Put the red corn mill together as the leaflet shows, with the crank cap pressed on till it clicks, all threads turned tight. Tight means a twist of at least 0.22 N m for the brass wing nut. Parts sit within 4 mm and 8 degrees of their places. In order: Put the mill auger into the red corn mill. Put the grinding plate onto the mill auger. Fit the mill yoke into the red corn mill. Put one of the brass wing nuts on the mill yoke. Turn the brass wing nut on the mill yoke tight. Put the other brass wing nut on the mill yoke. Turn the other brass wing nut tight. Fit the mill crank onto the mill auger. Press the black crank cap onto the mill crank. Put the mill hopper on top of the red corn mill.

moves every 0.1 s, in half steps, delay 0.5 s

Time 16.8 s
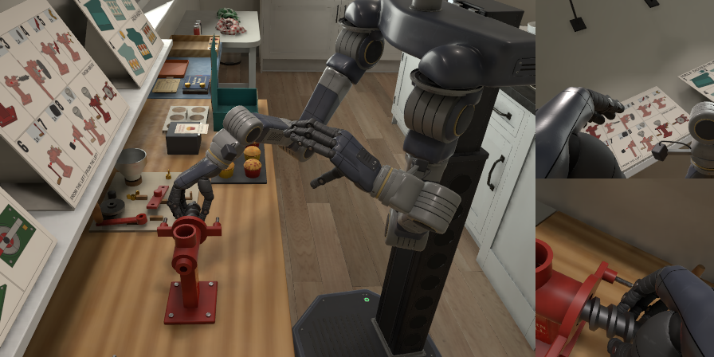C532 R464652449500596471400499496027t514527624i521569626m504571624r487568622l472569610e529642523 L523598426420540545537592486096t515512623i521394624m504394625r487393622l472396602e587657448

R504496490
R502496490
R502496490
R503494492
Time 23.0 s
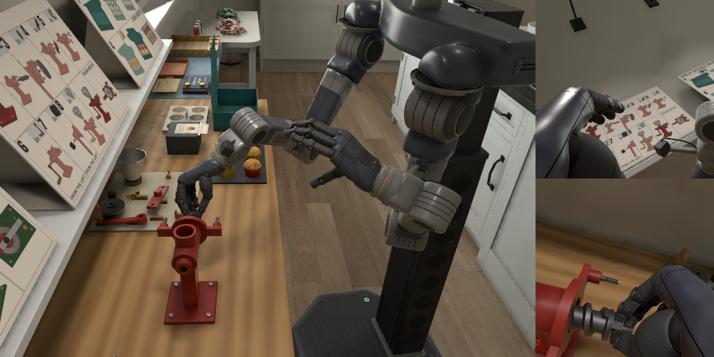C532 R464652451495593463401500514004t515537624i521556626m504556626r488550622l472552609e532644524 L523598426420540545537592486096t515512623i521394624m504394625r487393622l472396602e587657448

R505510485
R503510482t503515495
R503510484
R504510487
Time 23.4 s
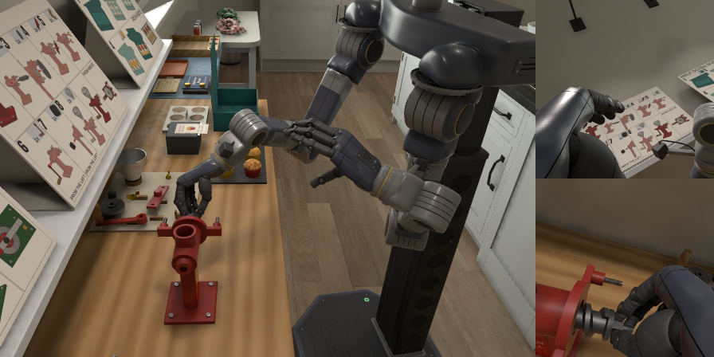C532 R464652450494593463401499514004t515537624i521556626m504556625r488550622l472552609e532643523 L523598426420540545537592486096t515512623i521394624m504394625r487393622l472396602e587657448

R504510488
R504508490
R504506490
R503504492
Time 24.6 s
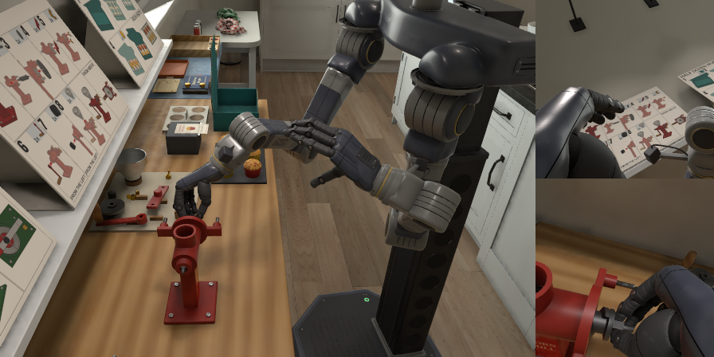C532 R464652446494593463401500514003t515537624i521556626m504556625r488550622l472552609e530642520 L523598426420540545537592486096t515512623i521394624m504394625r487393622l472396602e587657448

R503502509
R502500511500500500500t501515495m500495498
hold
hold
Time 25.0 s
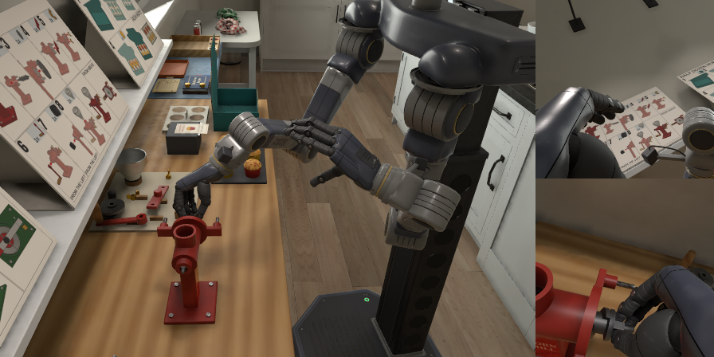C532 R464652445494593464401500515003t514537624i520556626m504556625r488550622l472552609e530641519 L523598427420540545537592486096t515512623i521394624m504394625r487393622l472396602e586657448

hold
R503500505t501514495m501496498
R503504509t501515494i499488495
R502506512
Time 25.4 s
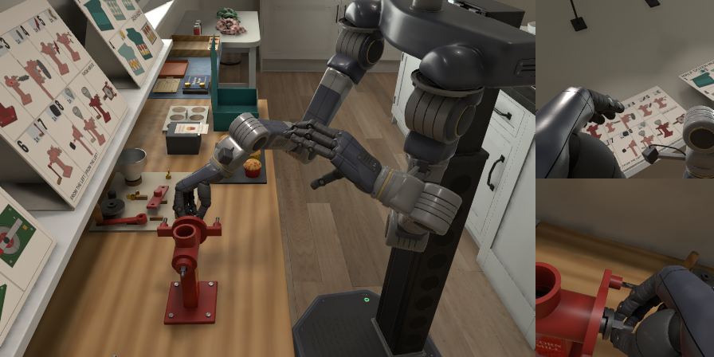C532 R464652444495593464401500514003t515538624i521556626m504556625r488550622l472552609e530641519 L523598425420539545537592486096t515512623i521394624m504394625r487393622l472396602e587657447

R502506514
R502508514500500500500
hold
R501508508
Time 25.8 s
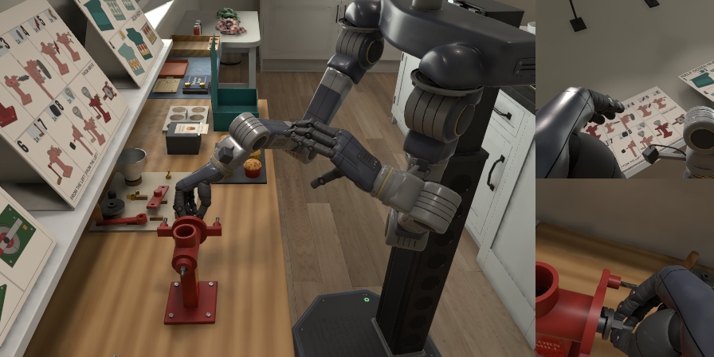C532 R464652444495593463401500514003t515538624i521556626m504556626r488550622l472552609e530641520 L523598426420540545537592486096t515512623i521394624m504394625r487393622l472396602e587657448

R501508504t499514495i498486495
R502508500
R502506498
R503504496
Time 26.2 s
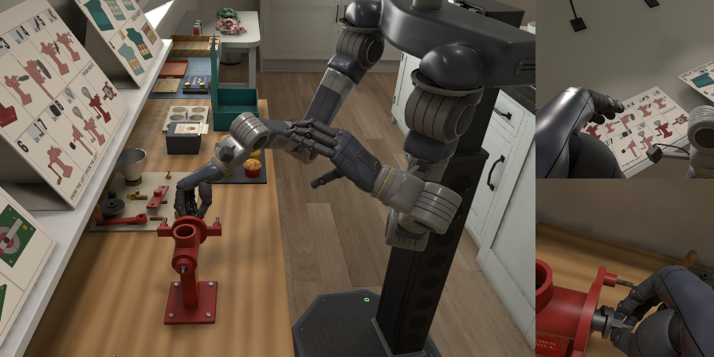C532 R464653446494593463401499514003t516539623i522557626m505556625r488550622l472552609e531642521 L523598426420539545537592486096t515512623i521394624m504394625r487393622l472396602e587657448

R503502496
R503500496
R503498496
R503498496
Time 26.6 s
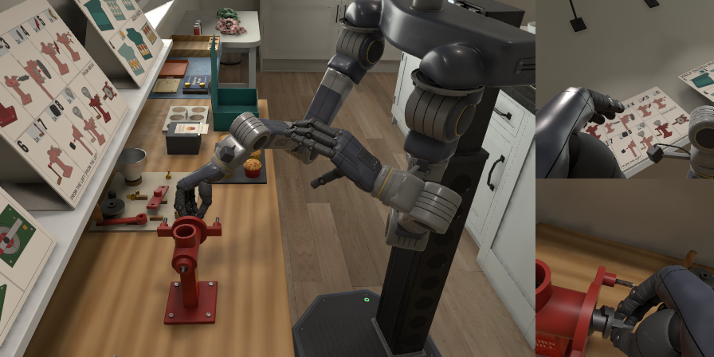C532 R464653446494593463401499514003t515539623i521557626m505556625r488550622l472552609e531642521 L523598426420539545537592486096t515512623i521394624m504394625r487393622l472396602e587657448

R503498492
R504496488
R505496483
R504498478
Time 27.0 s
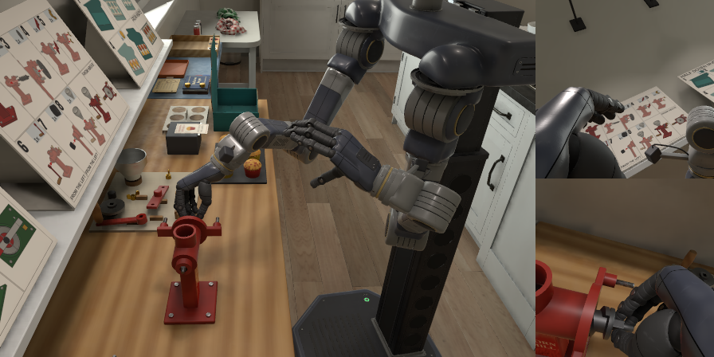C532 R464652446494593463401500514003t514538623i521557626m505556625r488550622l472552609e531642520 L523598426420540545537592486096t515512623i521394624m504394625r487393622l472396602e587657448

R506498475
R507498473
R507498473t504515495i500488496
R503500496500498500500 B500500500
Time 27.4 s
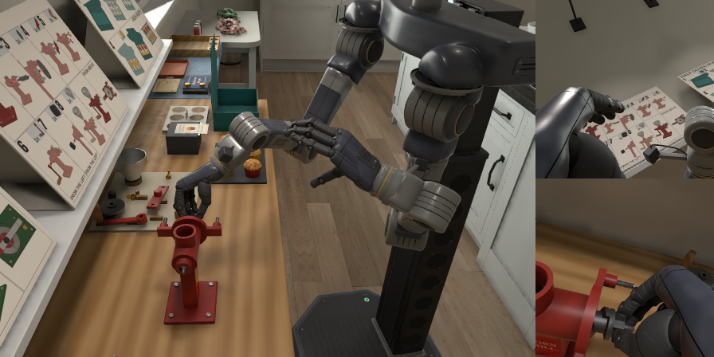C532 R464652446495593464401500515003t514538623i520556626m504556626r488550622l472552609e530641520 L523598426420540545537592486096t515512623i521394624m504394625r487393622l472396602e587657448

hold
R503500494498498502500
R503498494498498502500
hold
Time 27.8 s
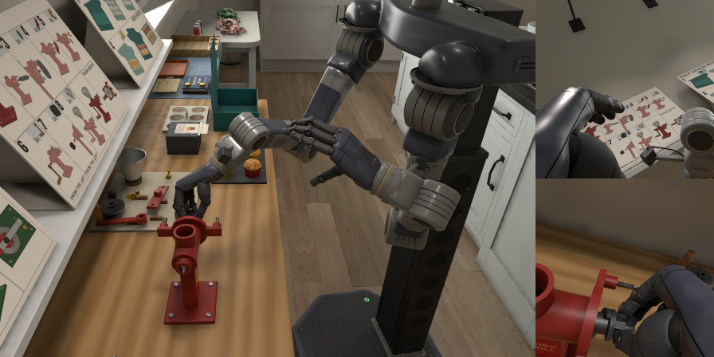C532 R464652445494593464401500516003t512538623i520556626m504556626r488550622l472552609e530640519 L523598427420540545537592486096t515512623i521394624m504394625r487393622l472396602e586657448

hold
R505498495498496502500
R506502499
R506504501
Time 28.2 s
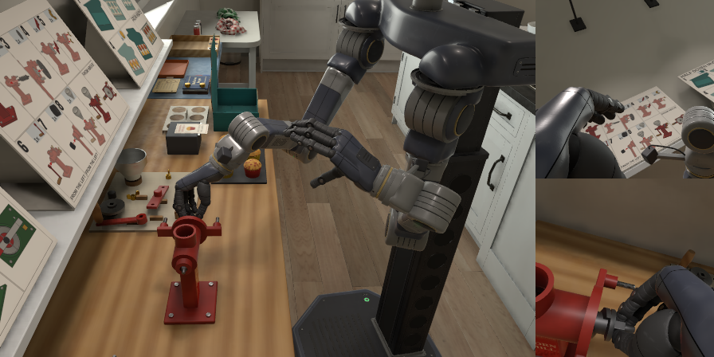C532 R464652445494593464401500515003t513538624i520556626m505556626r488550622l472552609e530641519 L523598426420540545537592486096t515512623i521394624m504394625r487393622l472396602e587657448

R505508505
R505510507
R505512509
R505512509t500514495i500486495
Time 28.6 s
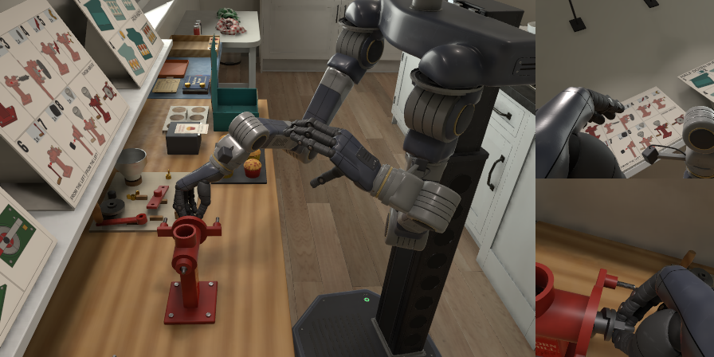C532 R464652445494593464401500515003t513538624i520556626m505556626r488550622l472552609e530641520 L523598426420540545537592486096t515512623i521394624m504394625r487393622l472396602e586657448

hold
R504510503
R502510498
R503510494
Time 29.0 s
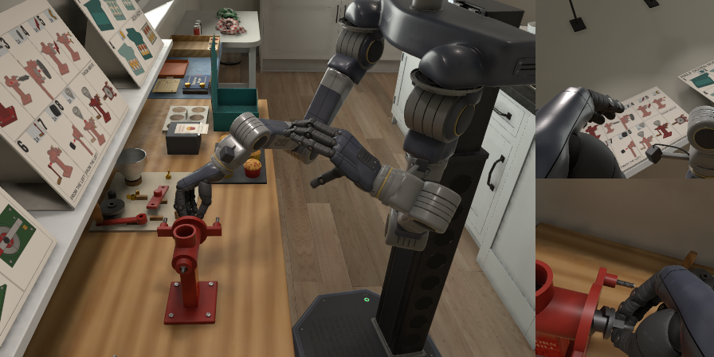C532 R464652446494593463401499514003t515539624i520557627m505556626r488550622l472552609e531642521 L523598426420540545537592486096t515512623i521394624m504394625r487393622l472396602e587657448

R504510490
R504508488
R504506488
R504504488
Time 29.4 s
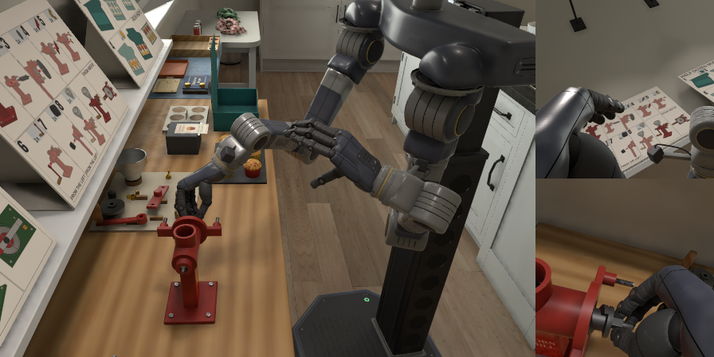C532 R464653446494593463401499514002t515539624i522557627m505556625r488550622l472552609e532643521 L523598426420540545537592486096t515512623i521394624m504394625r487393622l472396602e587657448

R504502488
R504500487
R504498487
R505498483
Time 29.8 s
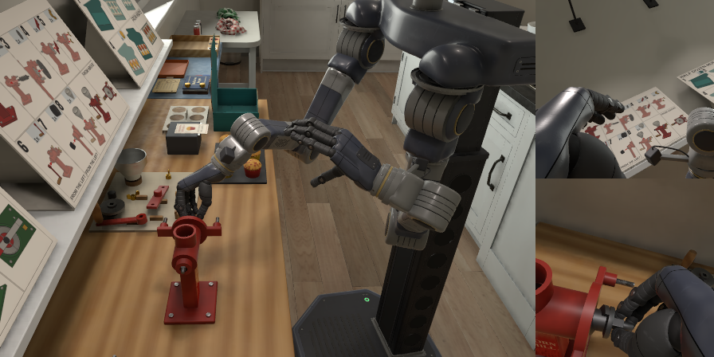C532 R464653446494593463401499514002t515539624i522557627m505555625r488550622l472552609e531642520 L523598427420540545537592486096t515512623i521394624m504394625r487393622l472396602e587657448

R506498479
R507498473
R507498469t503514495i499487495
R503500496500500500500
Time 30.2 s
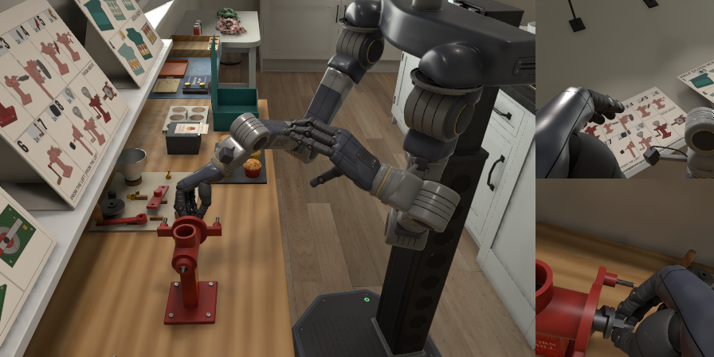C532 R464653446494593464401499515002t514539624i521557627m505556625r488550622l472552609e531642520 L523598427420540545537592486096t515512623i521394624m504394625r487393622l472396602e586657448

R504500499498496500500
R503500496
hold
R504500501500500502500
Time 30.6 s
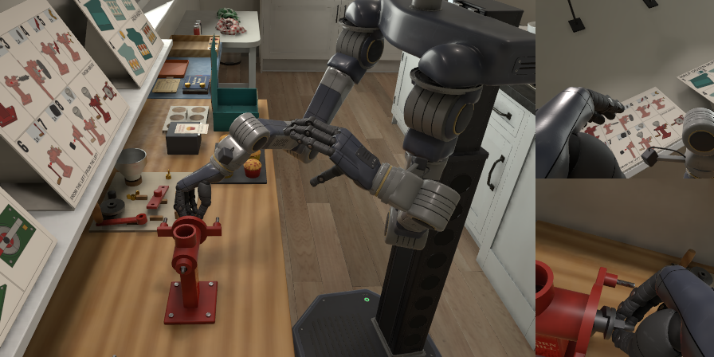C532 R464653445494593464401500516002t513539624i520557627m505556625r488550622l472552609e530641519 L523598427420540545537592485096t515512623i521394624m504394625r487393622l472396602e586657448

hold
R504500503500498500500
R503502505498498500500
R500504510
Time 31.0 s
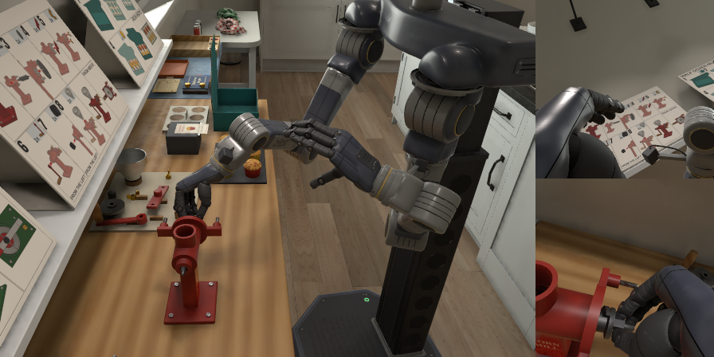C532 R464652444495593464401500514002t514539624i520557627m505556625r488550622l472552609e531641519 L523598426420540545537592486096t515512623i521394624m504394625r487393622l472396602e587657447

R500506512
R498508514t500514495
R498508512
R498508510
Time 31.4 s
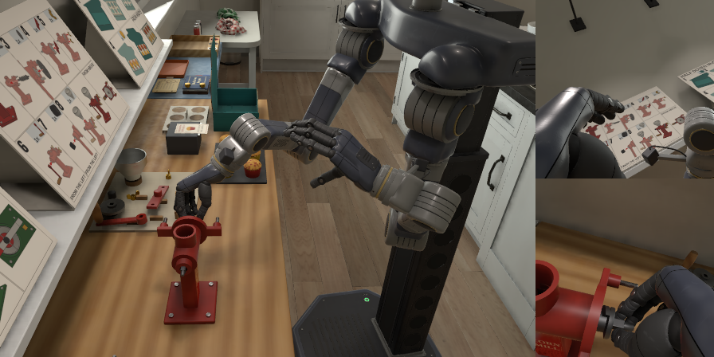C532 R464652444494593464401499514002t514539624i521557627m505556625r488550622l472552609e531641520 L523598426420540545537592486096t515512623i521394624m504394625r487393622l472396602e587657448

R497508506
R498508502
R498506500
R498504500
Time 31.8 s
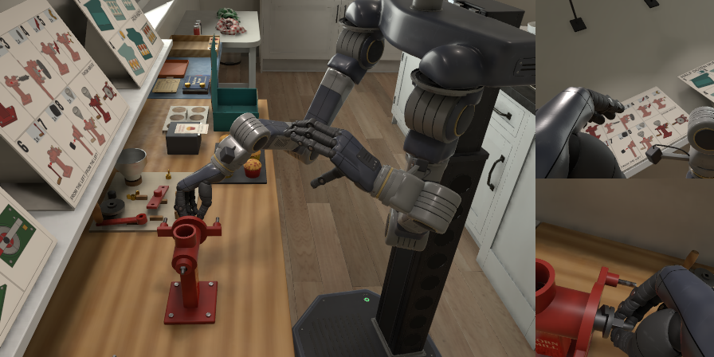C532 R464653446494592462401499513002t515539624i521557627m505555625r488550622l472552609e532643521 L523598426420539545537592486096t515512623i521394624m504394625r487393622l472396602e587657448

R498502500
R500502498
R500500498
R500498498
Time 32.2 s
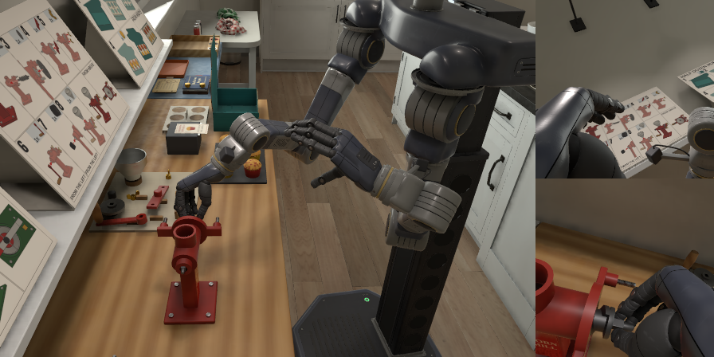C532 R464653446494593462401499514002t514539624i521557626m505555625r488550622l472552609e531642521 L523598426420539545537592486096t515512623i521394624m504394625r487393622l472396602e587657448

R501496494
R502496490
R502496488
R502496488
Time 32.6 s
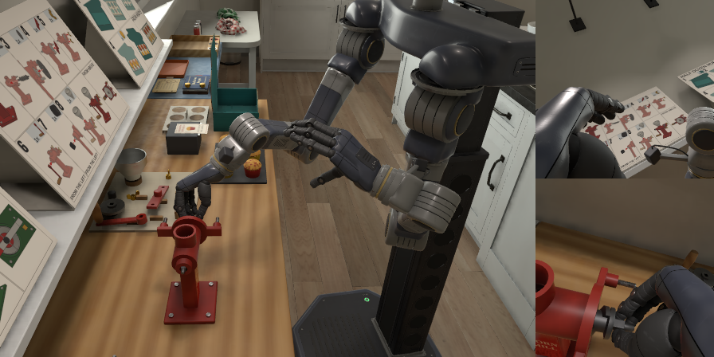C532 R464653445494593463401500514002t514539624i521557626m505555625r488550622l472552609e531642520 L523598426420540545537592486096t515512623i521394624m504394625r487393622l472396602e586657448

R502496488
R502498490
R501498494
hold
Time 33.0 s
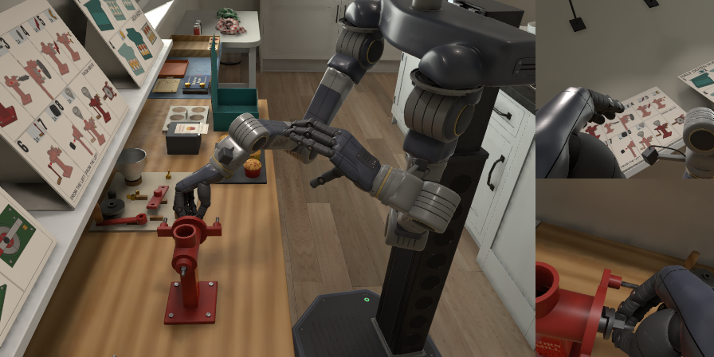C532 R464652444495593463401500514002t513539624i520557626m505555625r488550622l472552609e531641519 L523598426420540545537592486096t515512623i521394624m504394625r487393622l472396602e586657448

hold
Ri500488496m500498499
R502496502t500507497i500494498m500499499
Rt500499500i499500500m500501500
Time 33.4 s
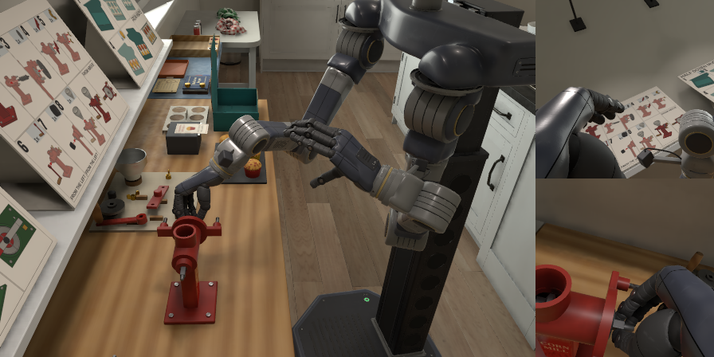C532 R464652441495593463401500514002t513539624i520557626m505555625r488550622l472552609e530640518 L523598426420540545537592486096t515512623i521394624m504394625r487393622l472396602e586657448

Rt500498500i499501500m500501500r500502500l500502500
Rt500497500i500503500m500503500r500504500l500503500
Rt500497500i500504500m500503500r500505500l500505500
R501496504t501493500i500508499m500507499r500511500l500510500
R500492510t501495501i500506499m500506500r500508500l500509500
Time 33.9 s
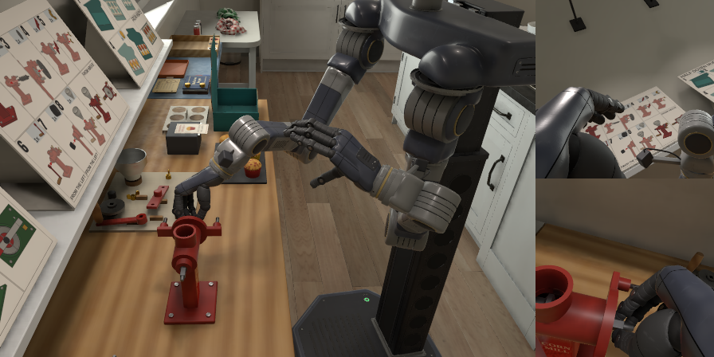C532 R464652441494593463401500514003t514538624i521557627m504556625r488550622l472552609e530640518 L523598426420540545537592486096t515512623i521394624m504394625r487393622l472396602e586657448

R501484518i501503499m500504500r500509500l500508500
R502478525t501499500l500505500
R501474529i500499500r500503500
R500480522i500499500
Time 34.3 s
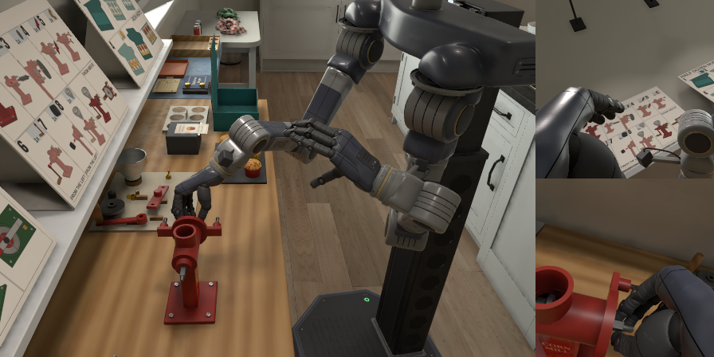C532 R464652441494593463401500514009t513535624i520560627m504559626r488553622l472555609e530640518 L523598426420540545537592486096t515512623i521394624m504394625r487393622l472396602e587657448

R500486514
hold
hold
hold
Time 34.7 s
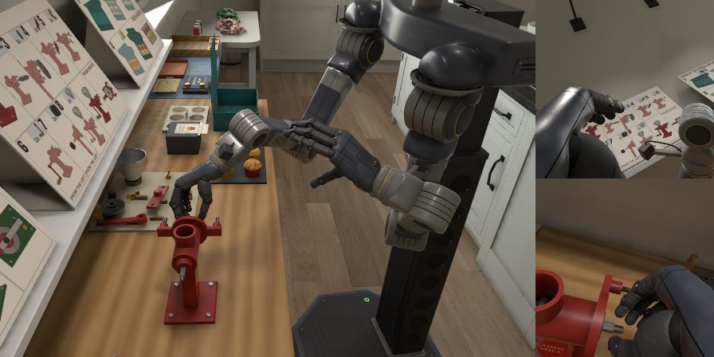C532 R464649444494593463401499514020t514530625i521565625m504564625r488564622l472565609e530640519 L523598426420540545537592486096t515512623i521394624m504394625r487393622l472396602e587657448

R484508524504498503500t500491500i500508500m500508500r500508500l500509500
R461518548509498506500t500482500i500517500m500515500r500515500l500516501
R444528568513498508500t500476500i500524500m500521500r500521500l499520501
R436534579515498509500t500476500i500524500m500523500r500524500l500519498
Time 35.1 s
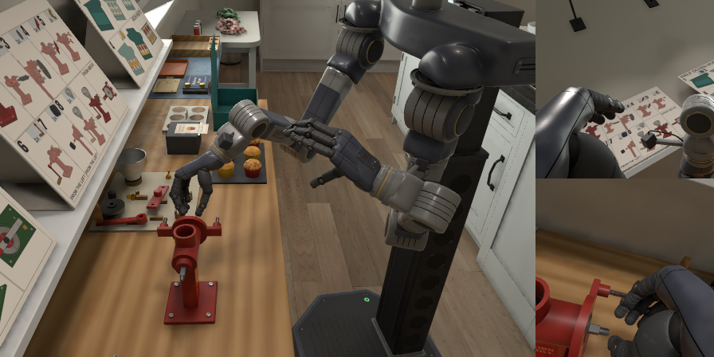C532 R464646447494593463401500514019t515530624i521564625m504564625r488565622l472566609e529640519 L523598426420540545537592486096t515512623i521394624m504394625r487393622l472396602e587657448

R434538582514498511500m500517500l501512497
R434538580514496511500l501508497
R436542580516496511500t500497500
R438542581518498513500
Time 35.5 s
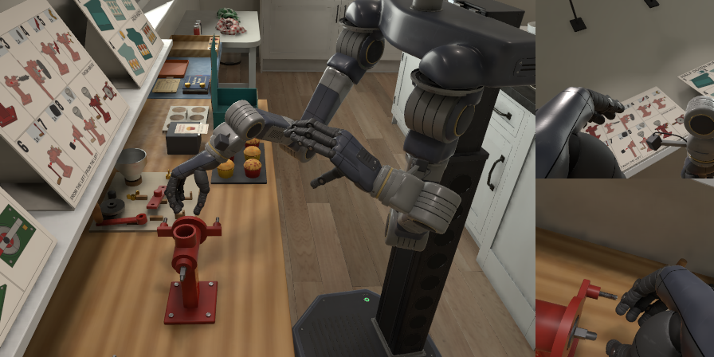C532 R460648452493594466401497513035t515522624i521572626m504572625r488573622l472575609e529641522 L523598426420539545537592486096t515512623i521394624m504394625r487393622l472396602e587657448

R442548581520498513500
R446548578518496513500
R460536560514496511500
R475522538509498508500
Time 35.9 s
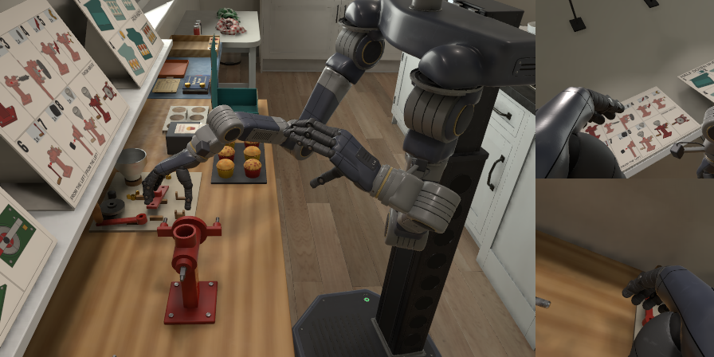C532 R445656469487596476401489510082t515498624i521596626m504595626r488596622l472595607e528644530 L523598426420540545537592486096t515512623i521394624m504394625r487393622l472396602e587657448

R491510517503500505500
hold
hold
hold
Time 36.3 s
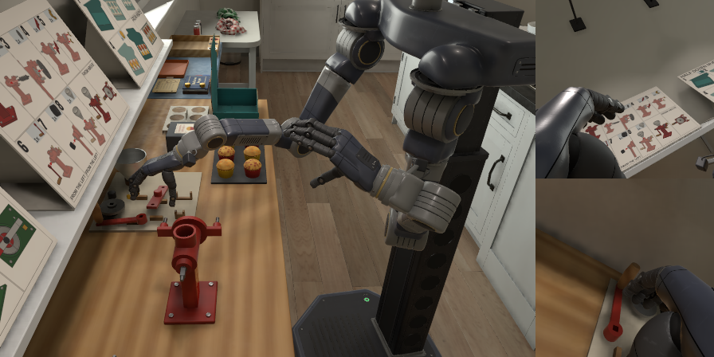C532 R431667487479597490402479505084t515497624i521596626m504596626r488596622l472597606e529645536 L523598426420540545537592486096t515512623i521394624m504394625r487393622l472396602e587657448

B501499499
B508497498
R500498502 B521493497
B534489495
